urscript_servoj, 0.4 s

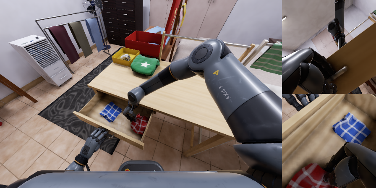R joints 101 20 -129 83 -44 29 163, 413 53 694, -29 -36 -88, 30 85 -45, 0, tips 14 38 124, 24 51 125, 6 53 126, -13 48 121. L joints -53 18 -11 108 -24 44 29, 312 219 701, 74 -36 -57, -52 23 -82, 22, tips 17 -27 124, 25 -66 125, 6 -66 125, -14 -66 121. Torso joints 559. Base. Head 0 50. Camera 127 0 1310, 64 0 -77, 0 -100 0
servoj([1.7615, 0.3536, -2.2575, 1.4545, -0.7741, 0.5113, 2.8448]) # right
rq_move(255) # right
set_thumb([0.014, 0.038, 0.124]) # right
set_index([0.024, 0.051, 0.125]) # right
set_middle([0.006, 0.053, 0.126]) # right
set_ring([-0.013, 0.048, 0.121]) # right
servoj([-0.9216, 0.3196, -0.1993, 1.8884, -0.4267, 0.7709, 0.4996]) # left
rq_move(196) # left
set_thumb([0.017, -0.027, 0.124]) # left
set_index([0.025, -0.066, 0.125]) # left
set_middle([0.006, -0.066, 0.125]) # left
set_ring([-0.014, -0.066, 0.121]) # left
set_torso([0.559])
set_base([0.000, 0.000, 0.0000])
set_head([-0.0006, 0.8724])

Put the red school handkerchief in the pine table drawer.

servoj([1.7578, 0.2856, -2.2626, 1.3847, -0.7673, 0.5141, 2.8660]) # right
set_thumb([0.022, 0.074, 0.106]) # right
set_index([0.022, 0.029, 0.114]) # right
set_middle([0.006, 0.039, 0.119]) # right
set_ring([-0.012, 0.049, 0.121]) # right
rq_move(195) # left
set_index([0.025, -0.066, 0.124]) # left
set_middle([0.006, -0.067, 0.125]) # left
set_ring([-0.015, -0.066, 0.121]) # left
